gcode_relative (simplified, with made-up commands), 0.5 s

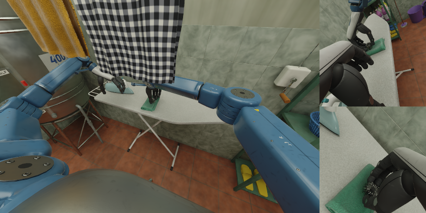R 765 363 924, -1 0 -100, 94 33 -1, 35, tips 21 37 176, 30 92 178, 5 94 178, -17 88 173, -39 91 155. L 656 632 1001, 2 -9 -100, -35 93 -9, 122, tips 21 5 176, 30 -138 178, 5 -138 178, -18 -139 173, -39 -138 151. Camera 137 38 1461, 70 28 -66, 37 -93 0

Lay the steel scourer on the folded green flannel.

T1 G91 G1 X-1.0 Y0.3 Z-1.3 A0.0 B0.0 C0.0 S20.7
T1 M100 (thumb) 1.0 1.7 0.6
T1 M100 (index) 0.1 -2.5 -0.4
T1 M100 (middle) -0.3 -1.2 -0.1
T1 M100 (ring) 0.0 -0.9 0.0
T1 M100 (little) 0.0 -1.0 0.0
T2 G91 G1 X-0.7 Y0.2 Z0.2 A0.0 B0.0 C0.0 S121.5
